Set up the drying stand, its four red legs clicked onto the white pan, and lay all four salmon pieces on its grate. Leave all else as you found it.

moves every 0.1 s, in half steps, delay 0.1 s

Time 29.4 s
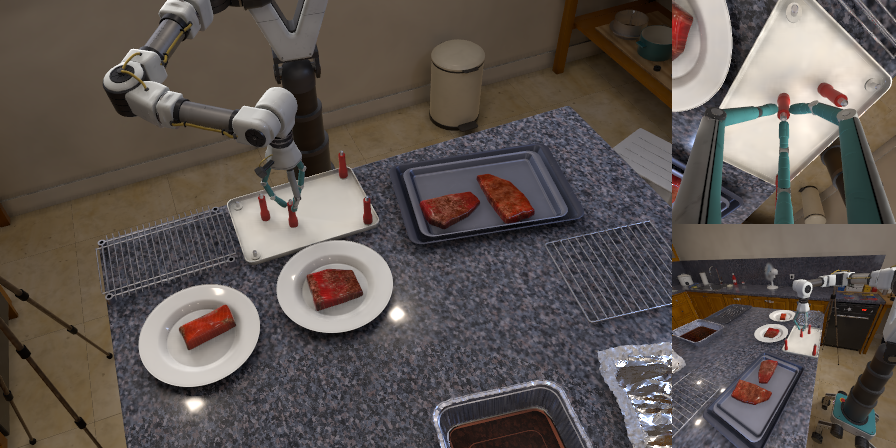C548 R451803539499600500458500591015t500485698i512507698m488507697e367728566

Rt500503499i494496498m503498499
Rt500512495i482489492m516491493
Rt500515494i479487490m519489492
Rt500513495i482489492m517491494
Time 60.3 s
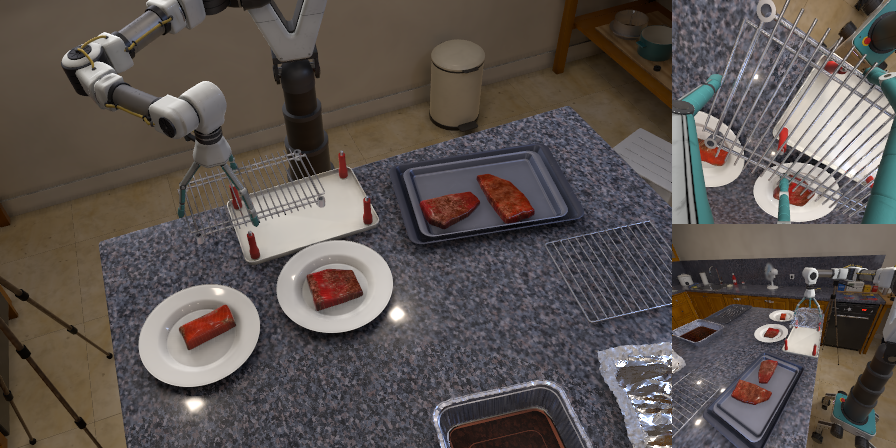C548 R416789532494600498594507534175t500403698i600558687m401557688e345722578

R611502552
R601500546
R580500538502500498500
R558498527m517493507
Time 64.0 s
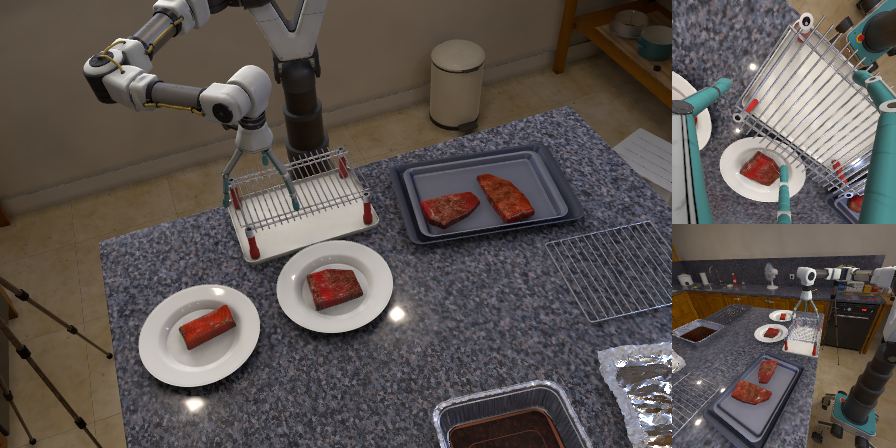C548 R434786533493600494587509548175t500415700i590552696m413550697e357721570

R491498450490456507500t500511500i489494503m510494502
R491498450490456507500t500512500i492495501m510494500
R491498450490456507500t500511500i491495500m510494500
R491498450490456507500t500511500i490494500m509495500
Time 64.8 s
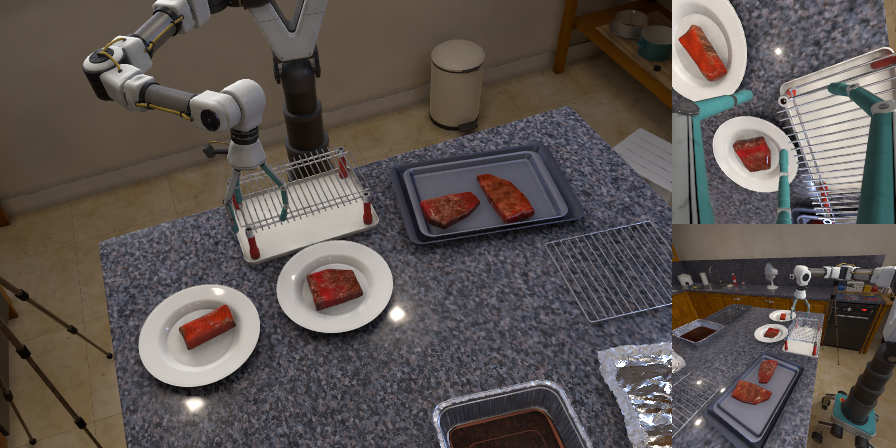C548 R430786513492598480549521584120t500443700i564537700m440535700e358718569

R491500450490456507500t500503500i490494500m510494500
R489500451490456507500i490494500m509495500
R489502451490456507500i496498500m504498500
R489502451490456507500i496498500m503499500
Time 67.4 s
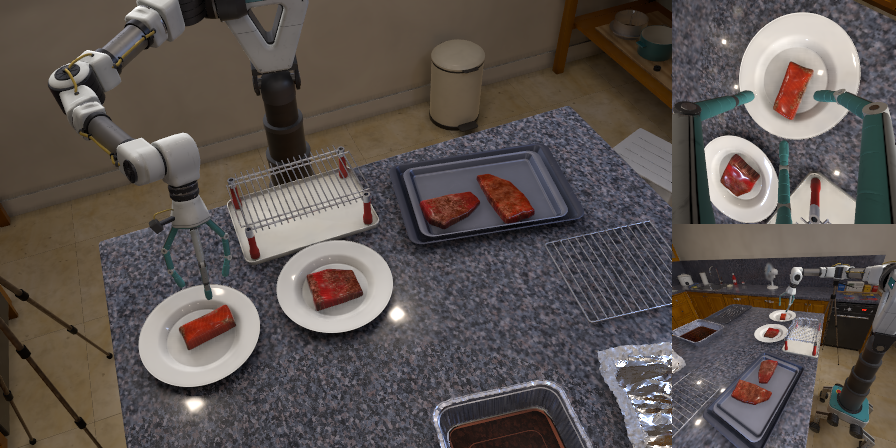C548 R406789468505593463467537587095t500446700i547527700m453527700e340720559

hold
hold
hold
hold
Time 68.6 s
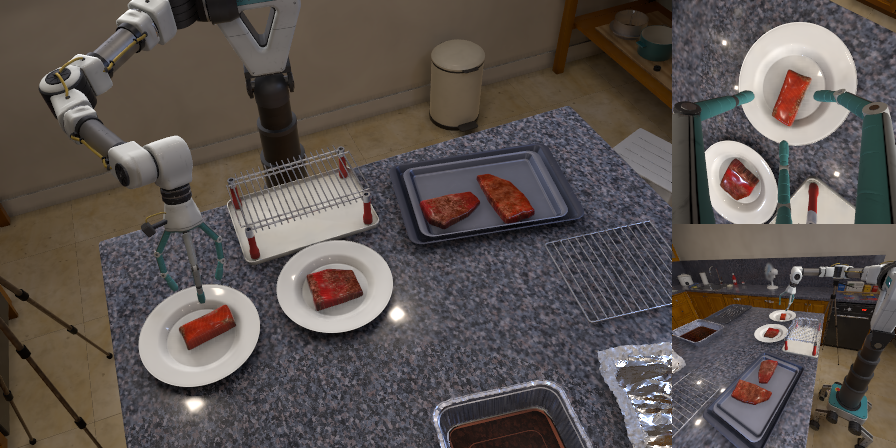C548 R405788467505593462467537587095t500446700i547527700m453527700e337720555

R500514496508494504500
R497530488516488505500
R495550478525482509500
R495558474529478510500
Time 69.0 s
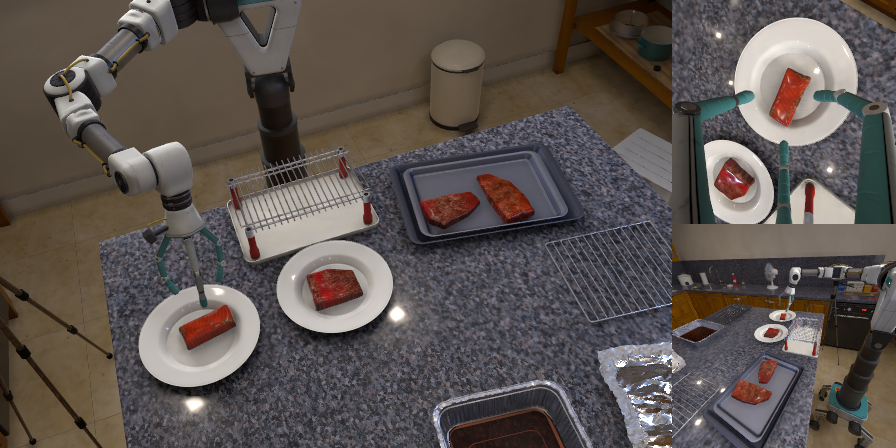C548 R405791466504595468463531587095t500446700i547527700m453527700e340721554

R497562476529478510500
R497560482525482509500
R499560490514488505500
R500562496508492504500
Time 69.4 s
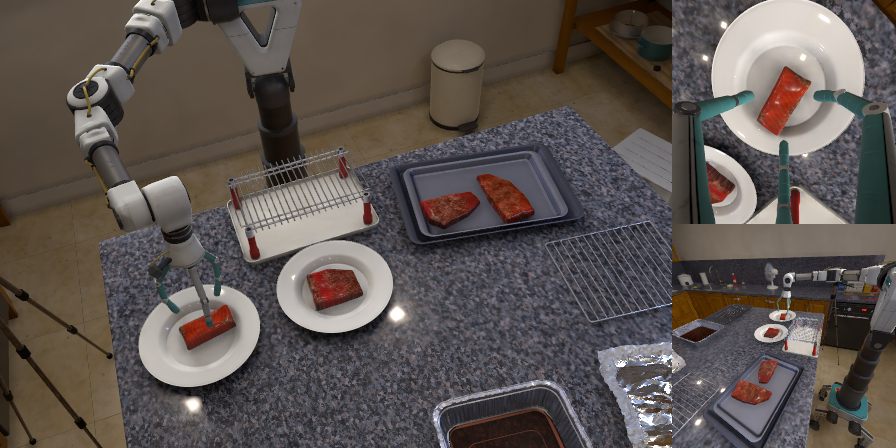C548 R404804462502599486450513586095t500446700i547527700m453527700e355726548

R500554500
R500544500
R500528500
R498514496t500503500i498499500m502499500
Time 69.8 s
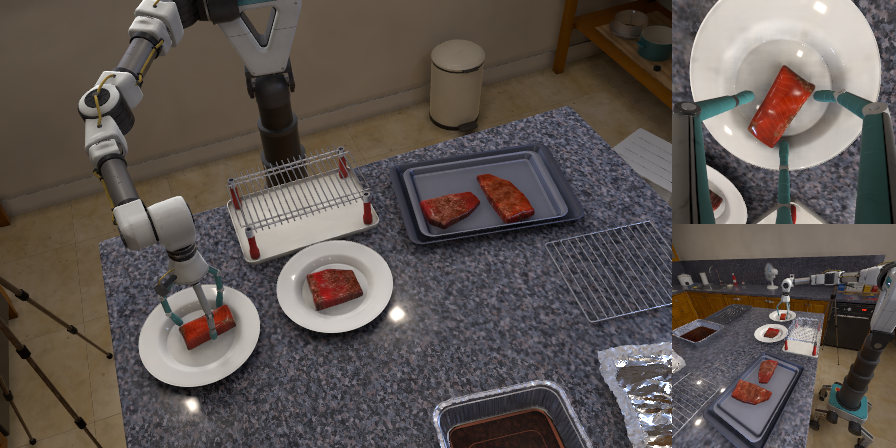C548 R403813462501599488448511585095t500446700i547527700m453527700e358730547

R498504498t500508500i493496500m507496500
Rt500512500i490494500m510494500
Rt500512500i490494500m510494500
Rt500512500i490494500m510494500
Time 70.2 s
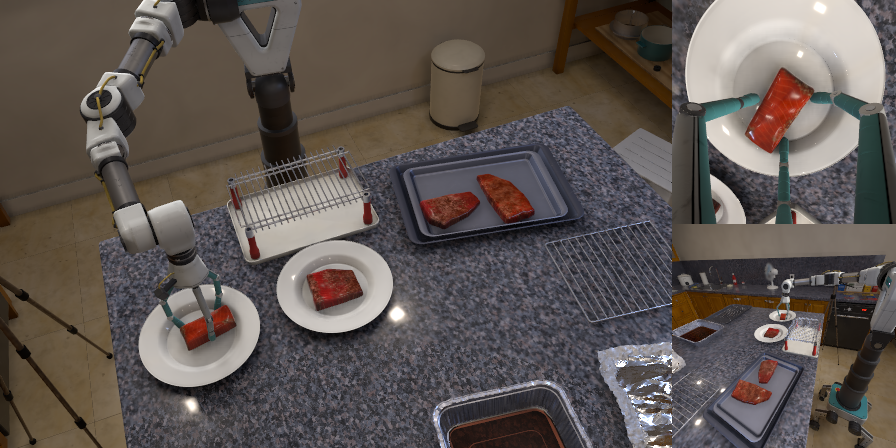C548 R403814461501599488448511585075t500457700i539523700m462522700e358730547

R502498502t500512500i490494500m511494500
Rt500513500i489494500m511494500
Rt500499499i489493499m510493499
Rt500504499i497497499m503497499
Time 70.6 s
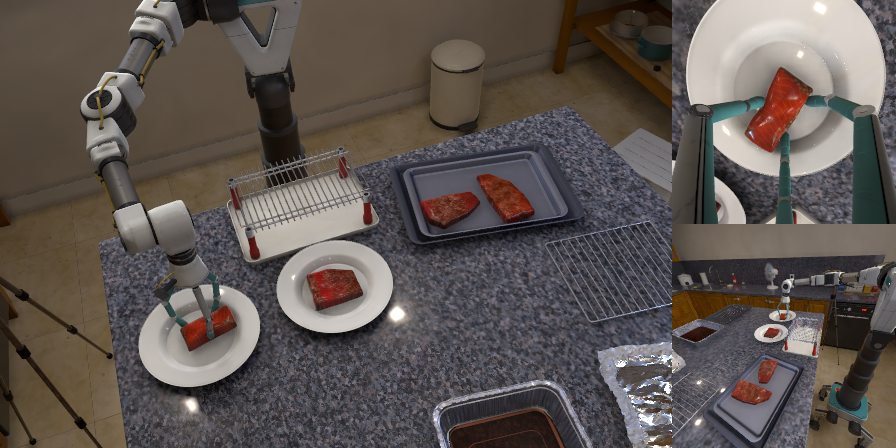C548 R403814461501599488448511585062t500462701i533520700m469520700e358730547

Rt500510498i492494498m508493498
Rt500517497i488491496m512491496
Rt500517497i485490496m515490496
hold
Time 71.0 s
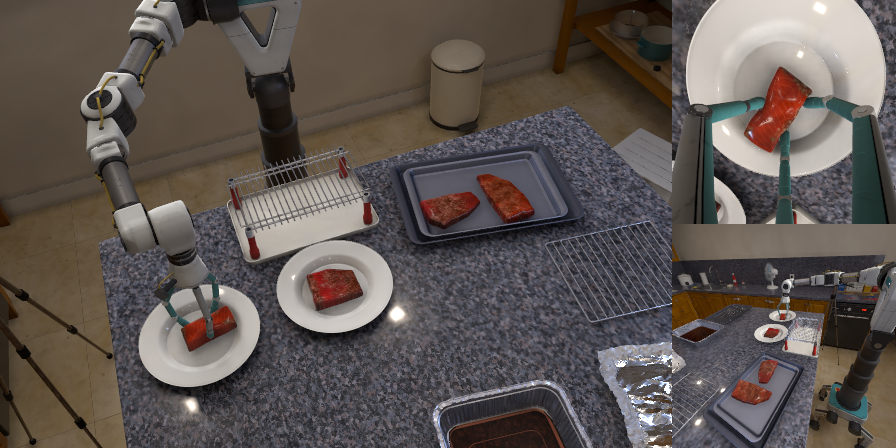C548 R403814461501599488448511585054t500465699i529518699m473518699e358730547

hold
Rt500514498i489491498m511491497
R500498504
Ri489491498
Rt500514497m511490497
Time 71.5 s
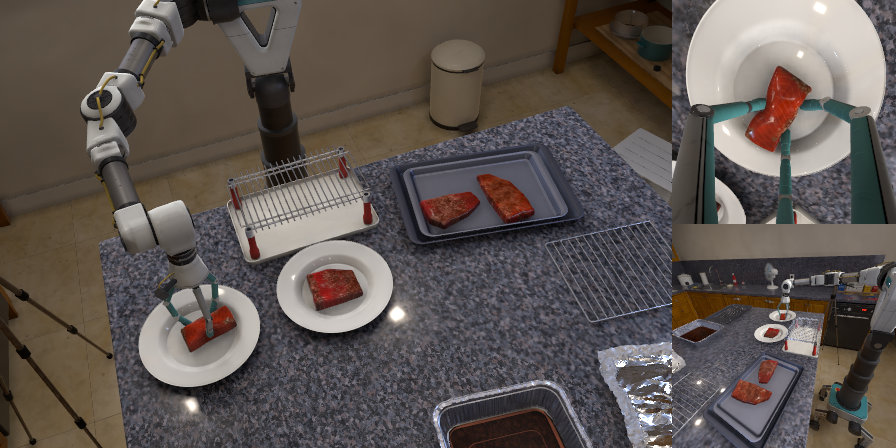C548 R403814461501599488448511585049t500467699i525517698m476518699e358730547

Rm511490497
Rt500514497i492493498
Rm511490497
hold
R502488504i492492498
R502470504
R502444508t500514498
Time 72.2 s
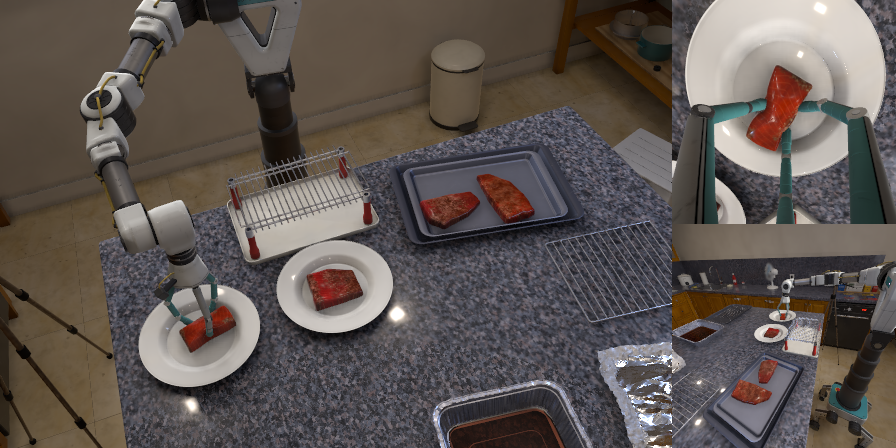C548 R403814461501599488448511585045t500468699i522515698m478517699e358730547

R507414516t500514497m510489497
R512402539500504500500t500514497i492492497
R522408571500506500500t500514497i491492497m511489497
R528420599500506500500
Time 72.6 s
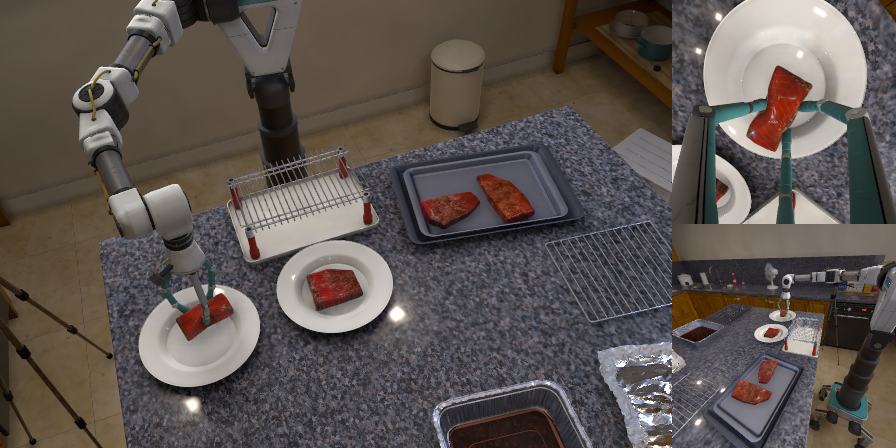C548 R404802463501599487449511585044t500469699i522515699m478517699e354725548

R530430612500506500500
R533434616502506500500t500514497
R535440618502508500500
R535450622502508500500
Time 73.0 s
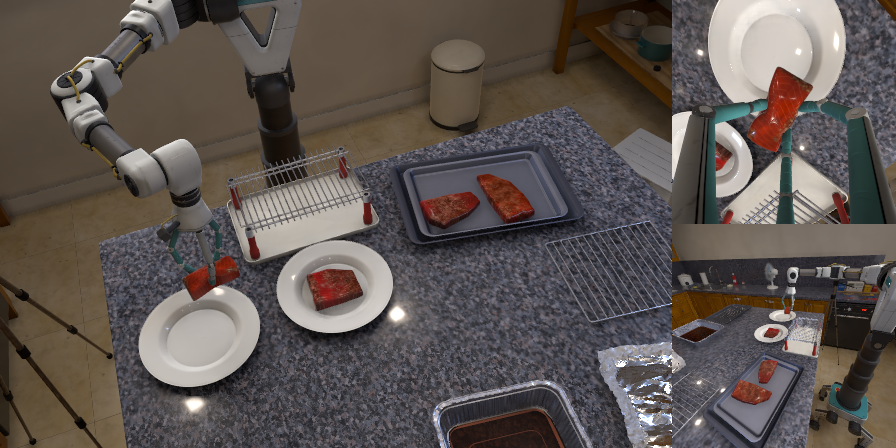C548 R409788483501599487453512587043t500469699i522515699m479517699e341718553

R535464626502508500500
R537478628502508500500t500514497
R537490630502508500500
R537498630502508500500e486500509
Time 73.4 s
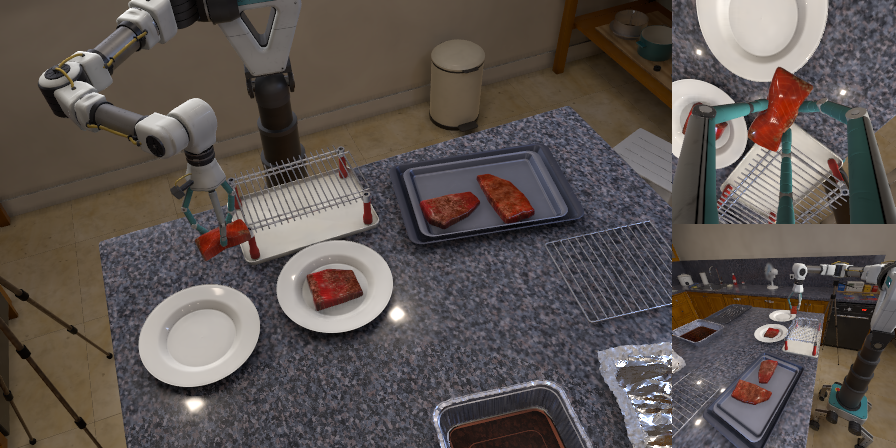C548 R415783505500599486457512590043t500470699i522515699m479517699e337717555

R537502630502508500500e488502507
R537502630502508500500e494502502
R537502630502508500500e502506498
R535502630502508500500e514504493
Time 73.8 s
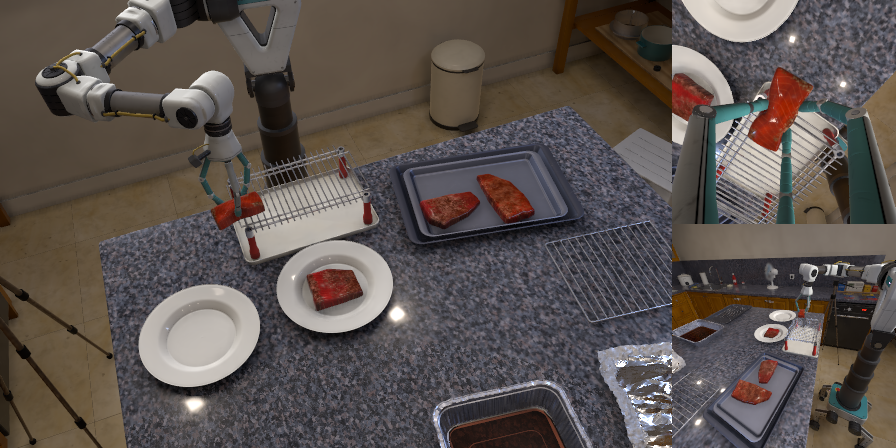C548 R421783525500599486461512591043t500470699i522515698m479517699e336717556

R535500628502508500500e521504489
R533504618502506500500e525504487
R530506600502504500500
R520514571502504500500
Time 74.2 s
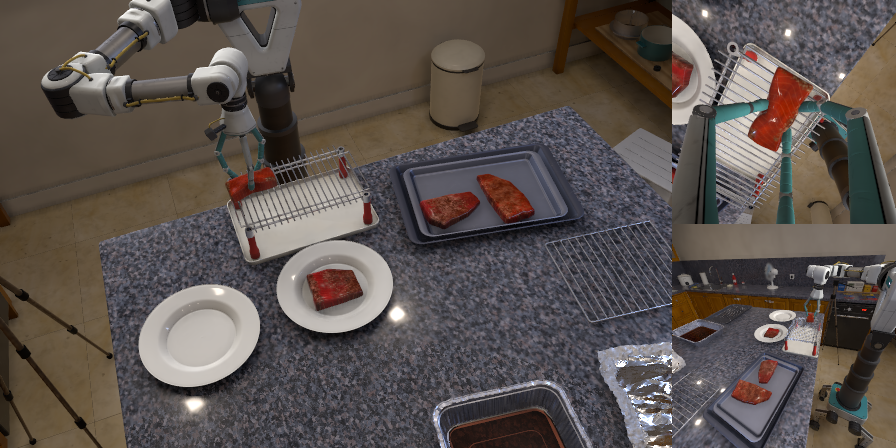C548 R428784549499599487466512593043t500470699i522515698m479517699e342718553

R512524543
R507524520
R504516508
hold
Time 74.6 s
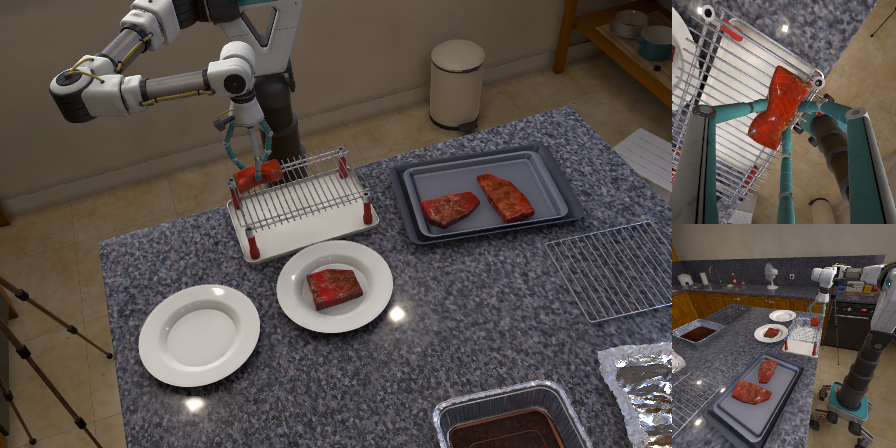C548 R430788556499599487467512594043t500470699i521515698m479517699e344720552

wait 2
Rt500511498i494493498m507491497
Rt500499499i505500500m496497499
Rt500485500i517507501m483505500
Rt500482500i520509501m480507500
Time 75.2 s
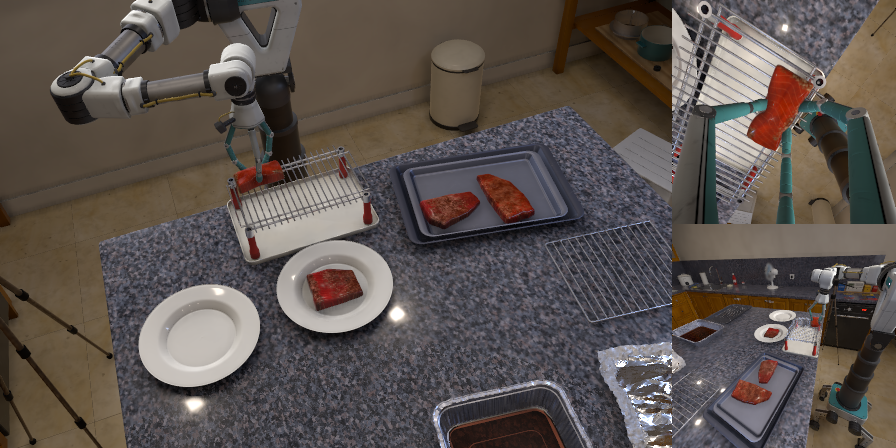C548 R430789556499599487467512594046t500468699i523516699m477518699e344720552

Rt500485500i520508500m481507500
Rt500493500i509504500m491504500
Rt500499500i502501500m498501500
hold
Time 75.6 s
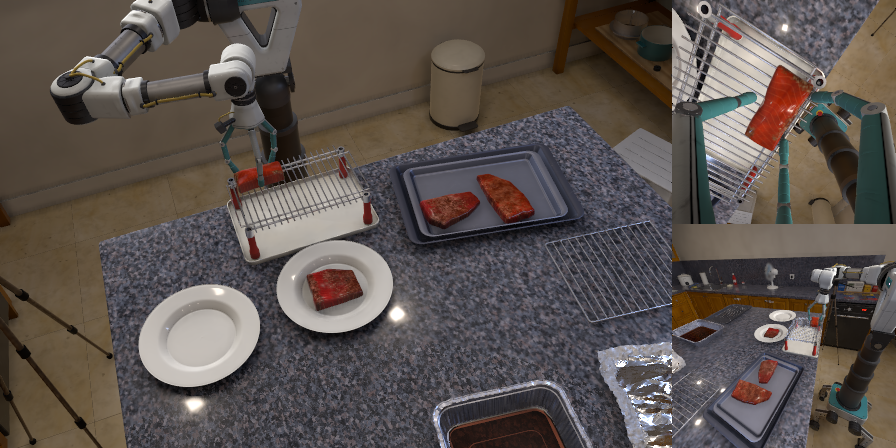C548 R430789556499599488467512594089t500449699i545525699m455525699e344720552

R502482504
R502450502
R511432485498498500500t500494500i505503500m495503500
R529438454494492498500t500489500i510506500m491506500
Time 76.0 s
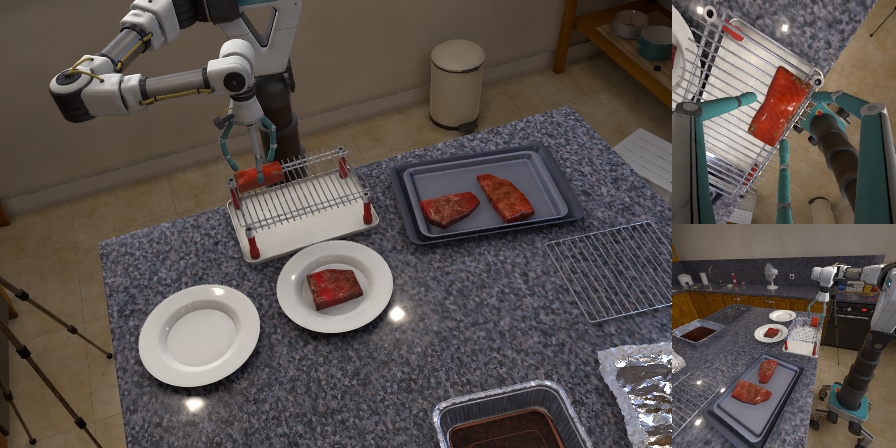C548 R430783556499599487467512594090t500449699i544526699m455526699e344717551

R546460425492486498500t500486500i512507500m488507500
R557480405490482497500
R562490396488482495500
R562496392486482495500e529496488
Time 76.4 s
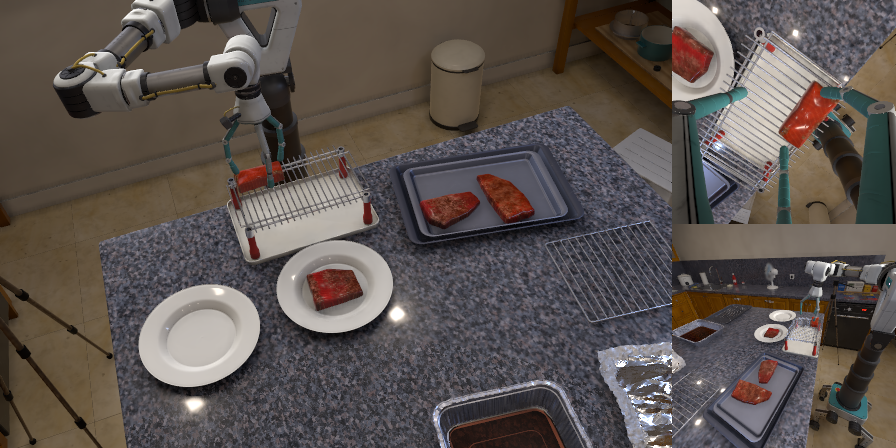C548 R437778542502599483460516590116t500435699i556532699m444532699e348715549

R562498394486480495500e529498488
R562498394486480495500e531498490
R562500394488480493500
R562500394488482493500
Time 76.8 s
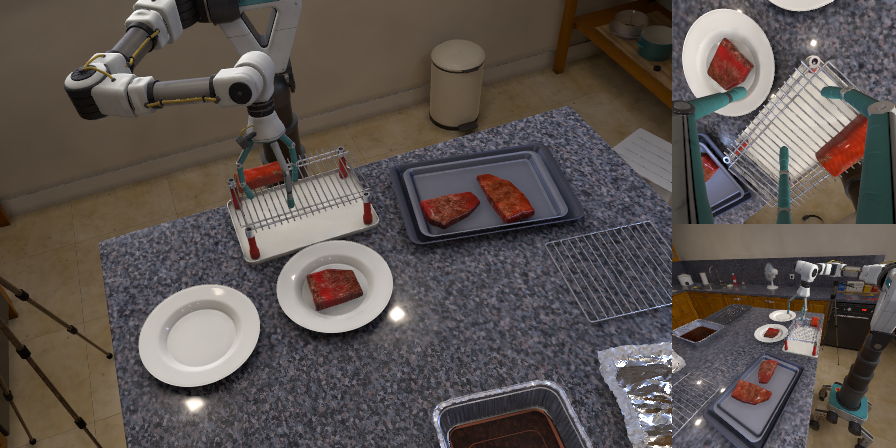C548 R449777523507597477450524583117t500435699i556532699m444533699e355714547

R560512394486482493500
R560522394486482495500
R557532403488482495500
R549540413488484495500
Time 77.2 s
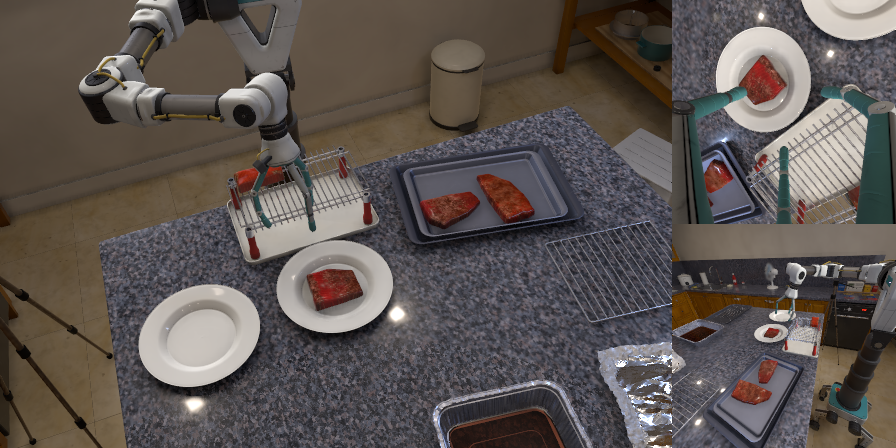C548 R459780503513595471442531575117t500435699i556532699m444533699e363716545

R540540430490486495500
R531534448492490496500
R520522469494494498500
hold
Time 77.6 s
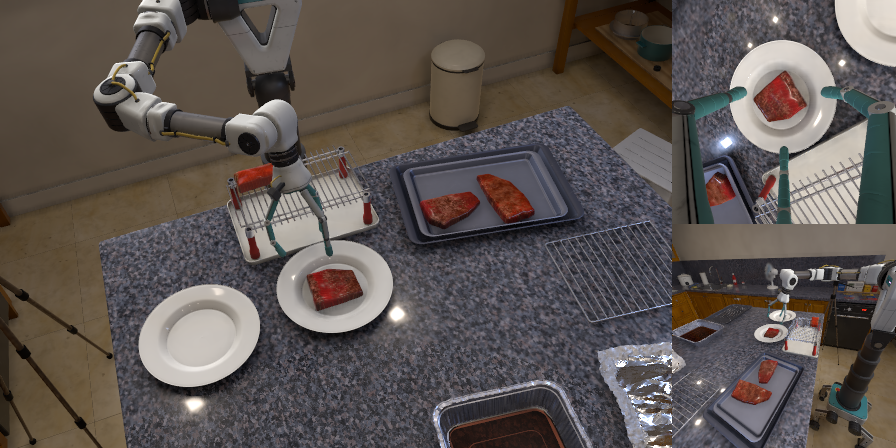C548 R467787490518593468437536569117t500435699i556532699m444533699e370721544

R504502498
hold
hold
hold
R512516495510502505500
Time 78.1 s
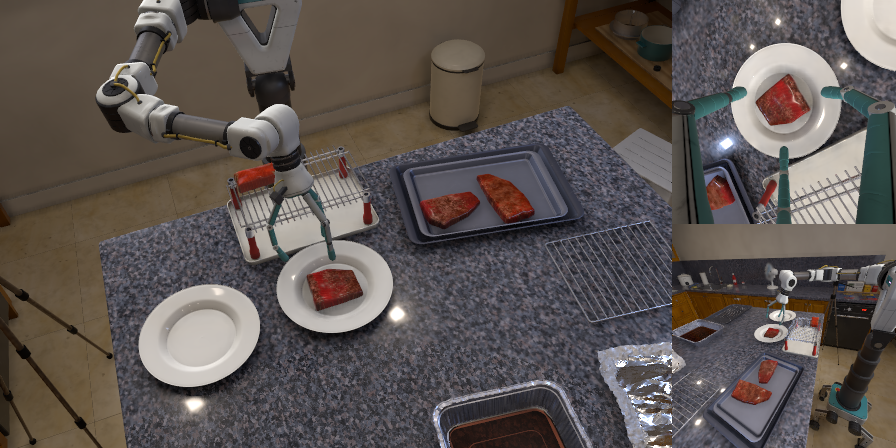C548 R467788489518593467436537568117t500435699i556532699m444533699e370721544

R521536487521502511500
R535554478531504516500
R539562474535504518500
R539564476535504518500
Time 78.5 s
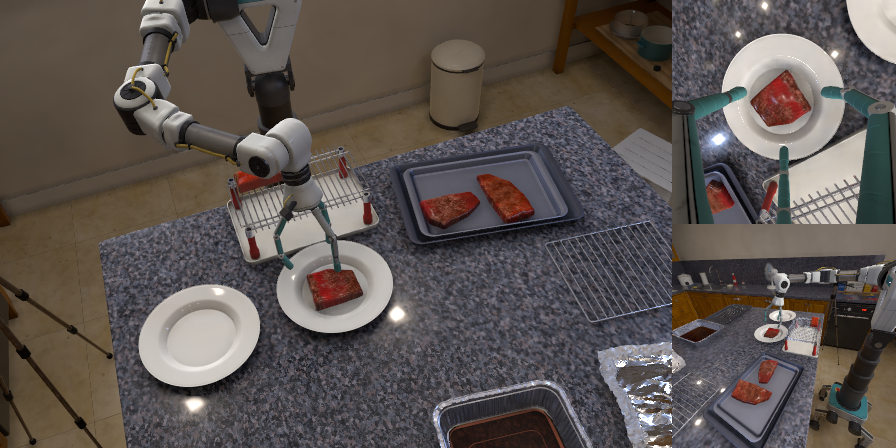C548 R470795487511597480436523573117t500435699i556532699m444533699e380723543

R533564480533504518500
R523566487525502513500
R514568493515502509500
R504562498
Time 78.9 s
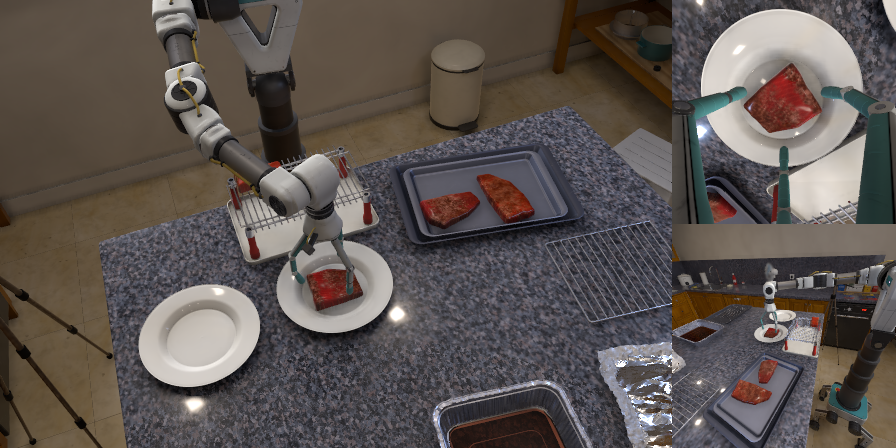C548 R475807484502600499435502576117t500435699i556532699m444533699e406726545

R500550500t500503500i498499500m503498500
R500532500t500508500i493496500m508496500
Rt500513500i489494500m511493500
R500504502t500512500i489494500m511493500
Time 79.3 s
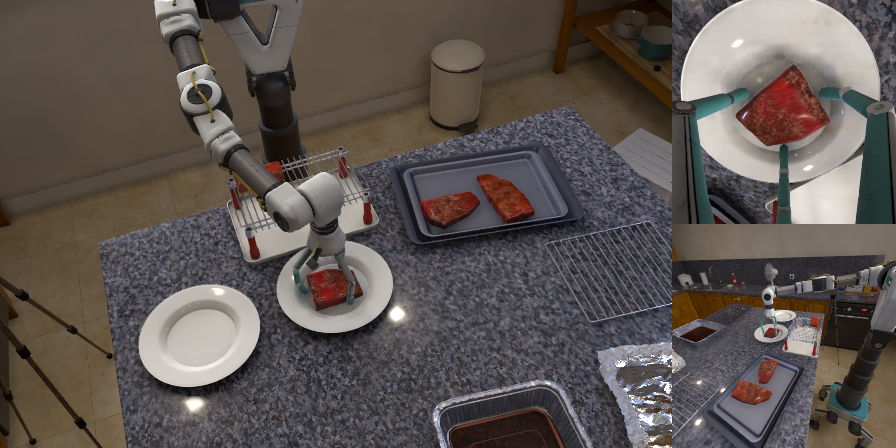C548 R475816484500600500436500577106t500441699i552530699m449530699e412730547

Rt500512500i489494500m511493500
Rt500512500i490494500m511494500
Rt500511500i490494500m501500500
Rt500503500i495497500m505497500
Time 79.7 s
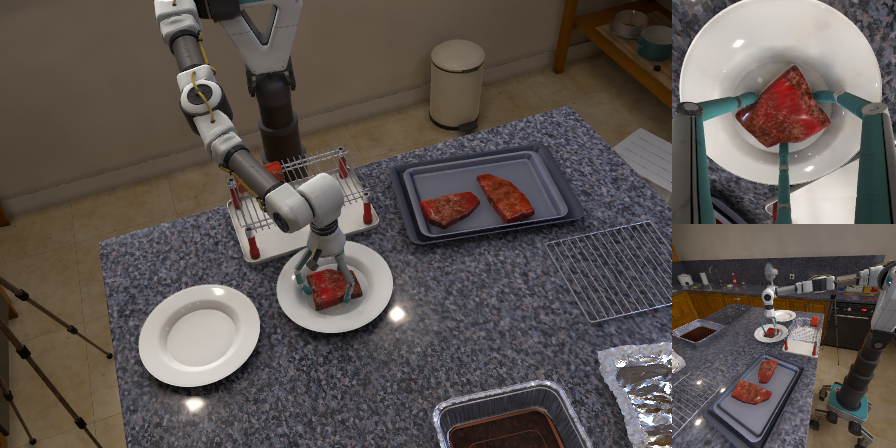C548 R475816484500600500436500577091t500451700i546527700m454527699e412731547

Rt500507499i489493499m512493499
Rt500512498i484490498m519489498
hold
Rt500513499i484490498m516491499
Rt500513499i484491498m515491499
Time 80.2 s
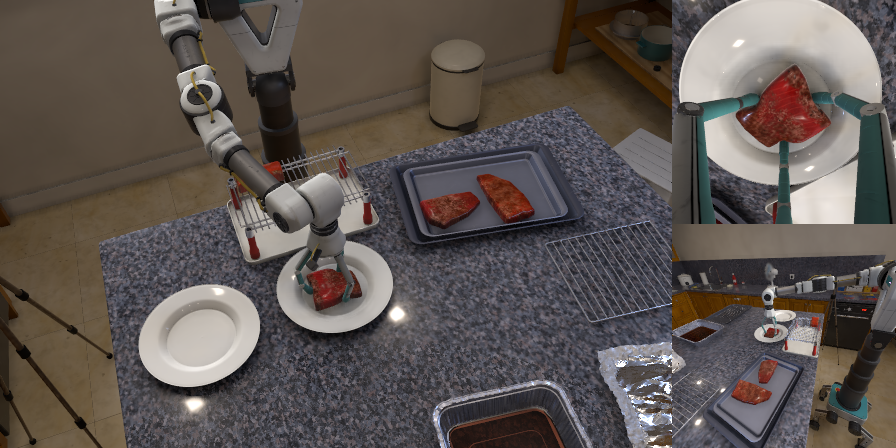C548 R475816484500600500436500577082t500454699i542525699m458524699e412731548

Ri484491498m515491498
Rt500512499i484490498m516491498
Rt500512499
hold
Rt500512499i485490498m515491498
Rm515491498
Ri485490498
Rt500512498i485491497m515491497
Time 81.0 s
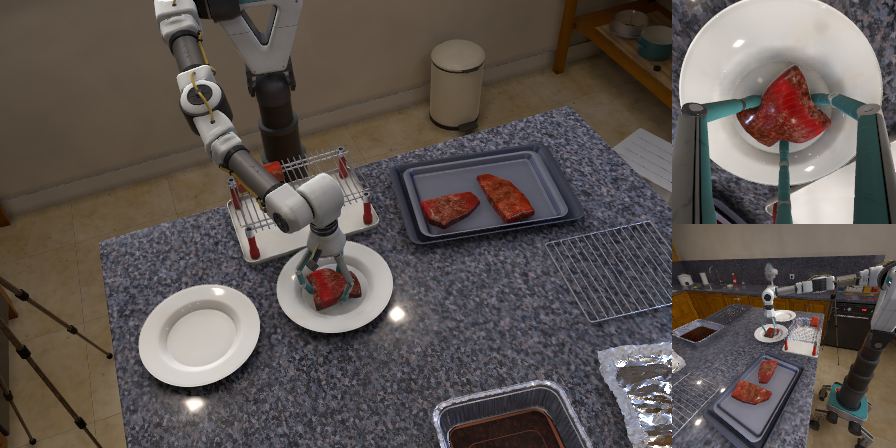C548 R475816484501600500436500577074t500458699i539523700m462522699e412731548

R498496506i485491497
Rt500512498
Ri485491498m515491498
Rt500512499
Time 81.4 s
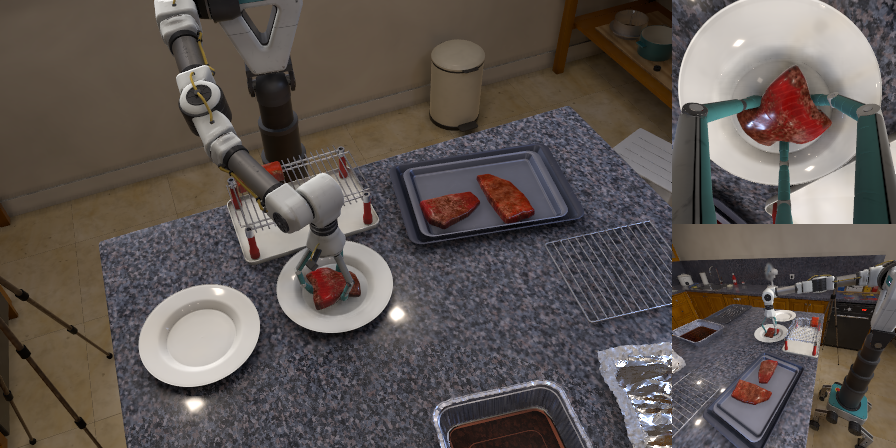C548 R475816484500600500436500577071t500459699i537522699m463522699e412731547

R502496504
Rt500510499i487492498m513492498
Rt500508499i490493499m510494499
R502488504t500505499i493495499m506496499
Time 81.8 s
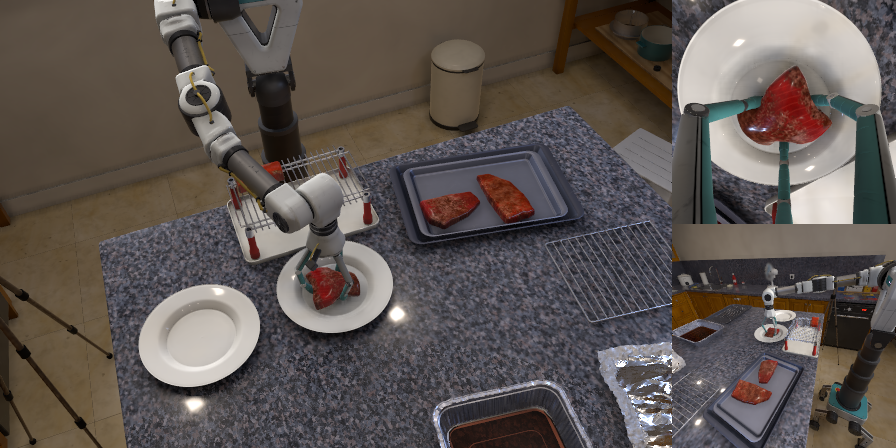C548 R475816484500600500436500577069t500461699i536522699m464521699e412731547

R500472504t500504500i494496500m505497500
R500448506t500504500i494496499m505497499
R496420508t500509499i489493498m511493498
R487402519t500515498i483489497m518490497
